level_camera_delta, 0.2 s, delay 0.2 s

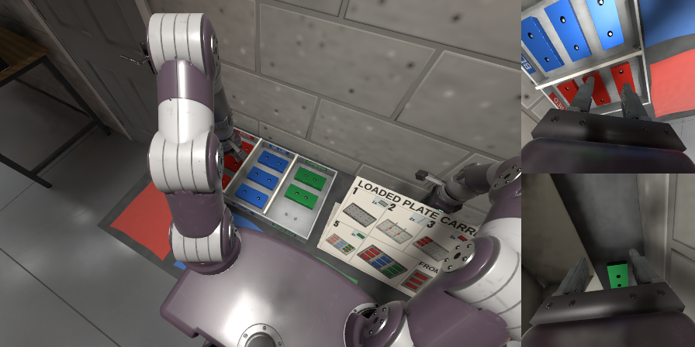R 538 729 283, -1 100 1, 57 0 82, 75. L -111 673 445, 0 100 1, -85 1 -52, 50. Base. Camera 819, 0 86 51, 100 0 0

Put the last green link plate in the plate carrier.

R574504461500503499500 L500500500 B500500500
